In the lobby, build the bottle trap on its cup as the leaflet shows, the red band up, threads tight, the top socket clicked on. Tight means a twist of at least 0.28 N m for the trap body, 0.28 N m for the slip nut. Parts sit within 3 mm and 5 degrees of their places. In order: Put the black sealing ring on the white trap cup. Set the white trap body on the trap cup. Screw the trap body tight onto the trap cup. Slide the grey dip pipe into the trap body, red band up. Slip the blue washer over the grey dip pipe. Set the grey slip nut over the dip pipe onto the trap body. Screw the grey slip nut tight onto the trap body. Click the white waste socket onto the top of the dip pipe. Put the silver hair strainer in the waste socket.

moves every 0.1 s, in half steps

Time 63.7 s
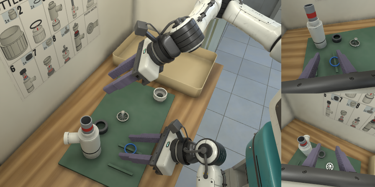C549 R484621368432572510514500599050e569583424 L499661336427559535544501590058e542649242

R517484568 L542500505493518481500
R513492543 L528498504495512490500
R504496520 L514498501
L504500500500500498500
hold
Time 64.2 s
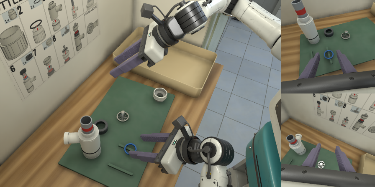C549 R487618378432572510514500599050e578583430 L506661336436566539553500585058e541648242

R500500500 L498500500
L498502500
L492510503
L485522507
L481534511
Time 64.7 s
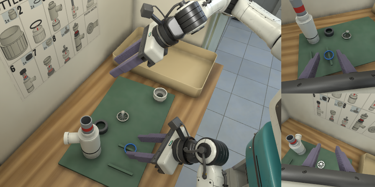C549 R487618378432573510515500599050e578583430 L504665337436567539552500585058e541648242

L479540512e510504499
L481534513e510502501
L485526511e506500500
L492514505e502502500
hold
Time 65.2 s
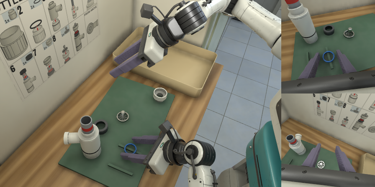C549 R487618378432573510515500599050e578583430 L500672340436567539552500585058e543648242

hold
L500500500500500500460
L500500500500500500460
L500500500500500500460
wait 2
L500500498500500500471
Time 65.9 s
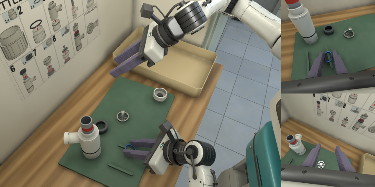C549 R487618378432573510515500599050e578583430 L500672340436567539552500585021e543649242

hold
L500500500
hold
hold
L500498500
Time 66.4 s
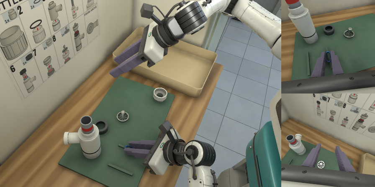C549 R487618378432573510515500599050e578583430 L500672340436567539552500585018e543649242

L500484500
L500462500500500500490
L498434500498496500500
L494410498498492500500
L494396500500492500500
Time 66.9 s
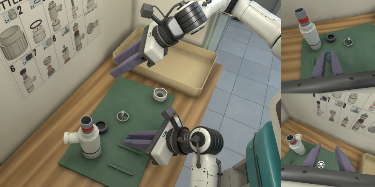C549 R487618378432573510515500599050e578583430 L499655340435567537549500587018e538645247

L492392497500492500500e472464554
L492392497500490500500e473460560
L490394497500490500500e471452558
L470404494500490500500
L447422490500490500500
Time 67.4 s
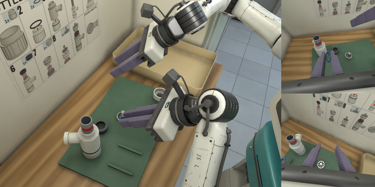C549 R487618378432572510515500599050e578583430 L494626338433567531542500591018e530632261

L423456488500492500500
L409486485500492500500
L427508486500494502500
L458518493e503510486
L482516497e507512493
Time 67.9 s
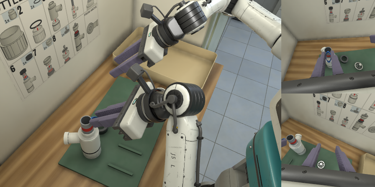C549 R487618378432573510515500599050e578583430 L476625335431567527537500593018e526627259

hold
L500500500500498500500
hold
hold
L479504510
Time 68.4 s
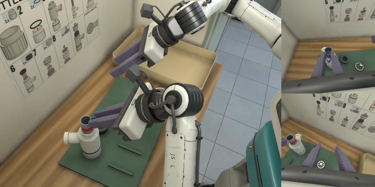C549 R487618378432573510515500599050e578583430 L476625336431567527536500593018e526627259

L458506519
L461506517
L475502512
L488504505
L496506502502500500538
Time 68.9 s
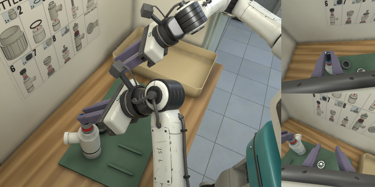C549 R487618378432573510515500599050e578583430 L468627339431567527536500593018e525625261

L500506500500500500500
hold
hold
L500500500
hold
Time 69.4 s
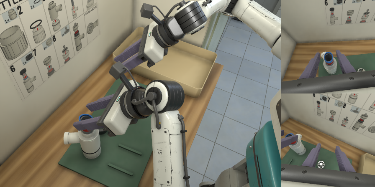C549 R487618378432573510515500599050e578583430 L468627339431567527536500593056e525625261

hold
L500496500
L500492500
L500490500
L500490500
